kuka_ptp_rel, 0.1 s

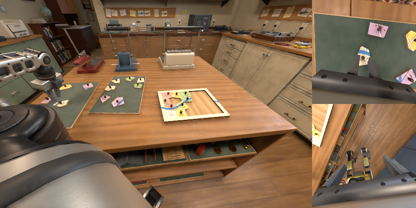R joints 152 40 -109 108 -40 99 -116, 306 -153 331, 0 0 -100, 0 -100 0, 110. L joints 82 115 -89 76 79 -84 -92, 124 741 61, -15 22 -96, 82 57 0, 24. Torso joints 297. Base. Head 38 41. Camera 106 52 398, 59 47 -66, 62 -78 0

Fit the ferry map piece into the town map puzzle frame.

L: PTP_REL {A1 0.24, A2 0.08, A3 -1.04, A4 -0.22, A5 0.61, A6 0.88, A7 -0.24}
